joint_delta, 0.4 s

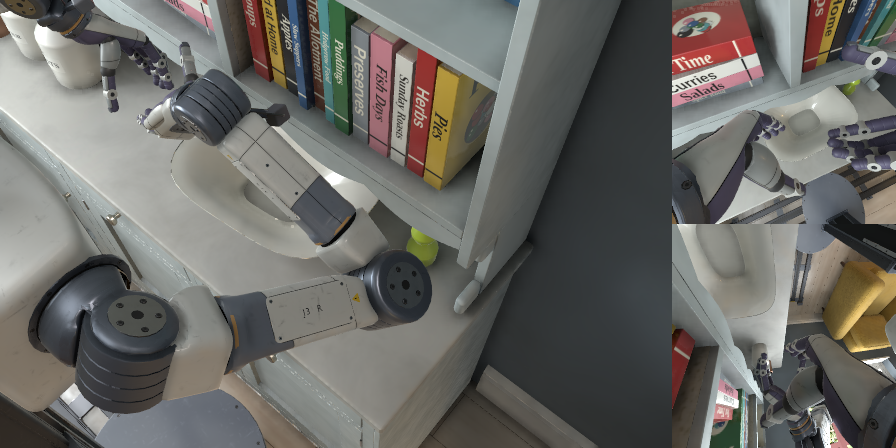R joints 60 22 -53 132 -110 77 50, 393 96 398, 48 87 -14, -47 12 -88, 96, tips 15 -12 123, 21 106 124, 4 106 125, -13 107 122, -28 104 102. L joints 62 77 -51 140 86 -72 72, 374 185 333, -27 -43 -86, -96 3 29, 88, tips 15 4 125, 21 -99 126, 4 -98 125, -12 -99 122, -28 -99 105. Torso joints 819. Base. Camera 32 -574 1161, 37 37 -85, 66 -75 -3

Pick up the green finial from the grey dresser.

R400535560509544444619500 L488480488500474504505499t500500500i500500500m500500500r500500500l500500500 B500500500
